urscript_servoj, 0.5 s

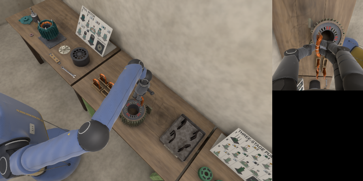R joints 132 18 -131 81 -73 43 -54, 871 -154 272, -1 0 -100, -95 -32 1, 9, tips 0 -16 176, 15 15 178, -15 15 178. Torso joints 482. Base. Camera 515 -570 1360, 28 38 -88, 88 -46 8
servoj([2.3095, 0.3094, -2.2893, 1.4073, -1.2655, 0.7569, -0.9462])
rq_move(240)
set_thumb([0.000, -0.016, 0.176])
set_index([0.015, 0.015, 0.178])
set_middle([-0.015, 0.015, 0.178])
set_torso([0.482])
set_base([0.000, 0.000, 0.0000])

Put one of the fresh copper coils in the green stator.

servoj([2.3030, 0.3174, -2.2820, 1.4232, -1.2542, 0.7364, -0.9287])
rq_move(255)
set_thumb([0.000, 0.002, 0.167])
set_index([0.015, -0.001, 0.172])
set_middle([-0.015, 0.000, 0.171])
set_base([0.000, 0.000, -0.0001])
